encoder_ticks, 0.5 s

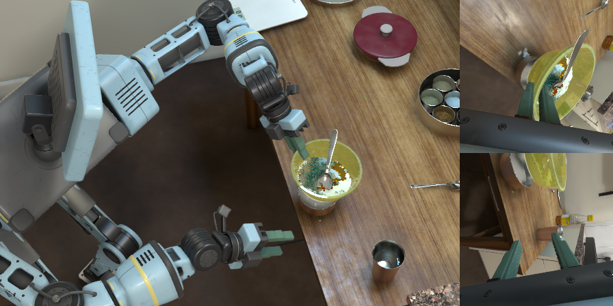R joints 130 2 -90 72 -109 29 -66, 660 206 127, 46 77 -45, 24 38 89, 50. L joints -20 99 74 115 82 -74 -55, 550 429 137, 56 0 -83, 83 -1 56, 10. Torso joints 217. Camera 1145 -489 1651, -39 44 -81, 77 63 -4
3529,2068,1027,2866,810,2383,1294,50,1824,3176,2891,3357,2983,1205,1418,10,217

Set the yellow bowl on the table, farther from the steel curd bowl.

3531,2068,1027,2867,810,2384,1295,50,1842,2944,2963,3415,3017,1132,1235,6,217
